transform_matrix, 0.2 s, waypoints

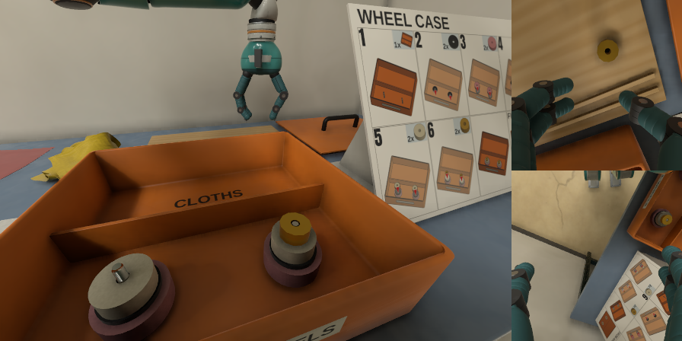R 293 -83 343, 0 0 -100, 0 100 0, 126, tips 0 -75 146, 12 74 147, -12 74 147. L 517 393 89, -1 0 -100, 56 -83 0, 46, tips 0 32 145, 12 -32 146, -12 -31 146. Base. Head 45 30. Camera 172 64 201, 61 61 -50, 71 -71 0
right matrix: -1.000 0.002 0.000 0.293 0.002 1.000 -0.001 -0.083 0.000 -0.001 -1.000 0.343; gripper: 0.126; thumb: 0.000 -0.075 0.146; index: 0.012 0.074 0.147; middle: -0.012 0.074 0.147
left matrix: 0.827 0.562 -0.007 0.517 0.562 -0.827 -0.002 0.393 -0.006 -0.002 -1.000 0.089; gripper: 0.046; thumb: 0.000 0.032 0.145; index: 0.012 -0.032 0.146; middle: -0.012 -0.031 0.146
base: 0.000 0.000 0.000
head: 0.786 0.523

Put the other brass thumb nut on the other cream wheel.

right matrix: -1.000 0.001 -0.001 0.293 0.001 1.000 -0.001 -0.083 0.001 -0.001 -1.000 0.343
left matrix: 0.827 0.562 0.000 0.536 0.562 -0.827 0.001 0.399 0.000 -0.001 -1.000 0.078
